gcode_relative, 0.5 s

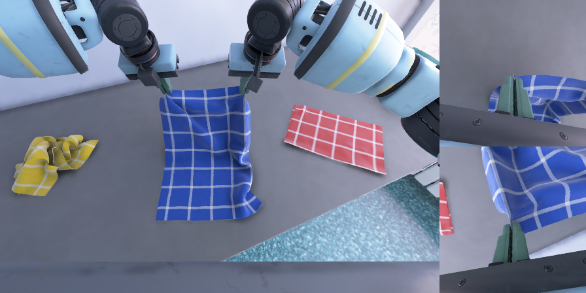R 615 -66 943, 32 11 -94, -5 99 10, 2. L 614 138 942, 33 -9 -94, -2 -100 9, 2. Base. Head 0 54. Camera 199 0 1265, 58 0 -81, 0 -100 0

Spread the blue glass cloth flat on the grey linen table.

T1 G91 G1 X33.4 Y11.7 Z-23.3 A-1.6 B-2.8 C-0.4 S0.0
T2 G91 G1 X32.5 Y10.7 Z-23.1 A1.6 B-2.2 C0.6 S0.0
